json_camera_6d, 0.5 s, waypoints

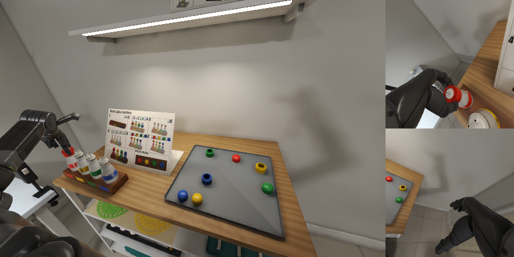R 382 13 138, 7 87 48, 63 -42 65, 96, tips 15 -12 123, 21 106 124, 4 106 125, -13 107 122, -28 104 102. L -597 104 664, 7 87 48, 71 29 -64, 37, tips 15 -20 124, 24 -72 125, 7 -72 125, -10 -42 56, -22 -42 51. Base. Camera 514, -7 -87 -48
{"right": {"position": [0.382, 0.013, 0.138], "rotation": [-0.770, -0.261, 0.583, 0.635, -0.415, 0.652], "gripper": 0.096, "thumb": [0.015, -0.012, 0.123], "index": [0.021, 0.106, 0.124], "middle": [0.004, 0.106, 0.125], "ring": [-0.013, 0.107, 0.122], "little": [-0.028, 0.104, 0.102]}, "left": {"position": [-0.597, 0.104, 0.664], "rotation": [0.698, -0.385, 0.604, 0.713, 0.295, -0.636], "gripper": 0.037, "thumb": [0.015, -0.020, 0.124], "index": [0.024, -0.072, 0.125], "middle": [0.007, -0.072, 0.125], "ring": [-0.010, -0.042, 0.056], "little": [-0.022, -0.042, 0.051]}, "base": [0.000, 0.000, 0.000]}

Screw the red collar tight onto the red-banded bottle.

{"right": {"position": [0.381, 0.013, 0.139], "rotation": [-0.769, -0.260, 0.583, 0.635, -0.415, 0.652], "gripper": 0.096, "thumb": [0.015, -0.012, 0.123], "index": [0.021, 0.106, 0.124], "middle": [0.004, 0.106, 0.125], "ring": [-0.013, 0.107, 0.122], "little": [-0.028, 0.104, 0.102]}, "left": {"position": [-0.596, 0.110, 0.667], "rotation": [0.997, -0.070, -0.019, 0.017, 0.481, -0.877], "gripper": 0.022, "thumb": [0.019, -0.053, 0.113], "index": [0.022, -0.054, 0.120], "middle": [0.006, -0.057, 0.119], "ring": [-0.010, -0.042, 0.057], "little": [-0.021, -0.041, 0.051]}, "base": [0.000, 0.000, 0.000]}
